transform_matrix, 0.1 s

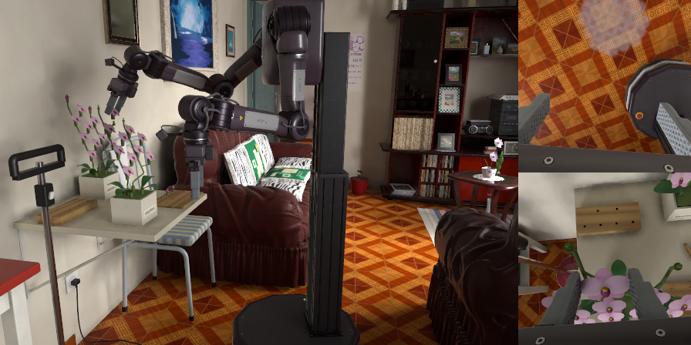R 676 -17 419, 48 -14 -87, -28 -96 0, 47. L 342 440 252, 0 0 -100, 0 -100 0, 110. Base. Camera 246 1493 542, -6 -97 -23, -100 6 0
right matrix: 0.833 -0.279 0.477 0.676 -0.241 -0.960 -0.141 -0.017 0.497 0.002 -0.867 0.419; gripper: 0.047
left matrix: 1.000 0.000 -0.002 0.342 0.000 -1.000 -0.002 0.440 -0.002 0.002 -1.000 0.252; gripper: 0.110
base: 0.000 0.000 0.000

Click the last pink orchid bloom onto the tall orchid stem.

right matrix: 0.833 -0.279 0.477 0.675 -0.241 -0.960 -0.140 -0.016 0.497 0.002 -0.868 0.417; gripper: 0.041
left matrix: 1.000 0.000 -0.001 0.342 0.000 -1.000 -0.002 0.440 -0.001 0.002 -1.000 0.252
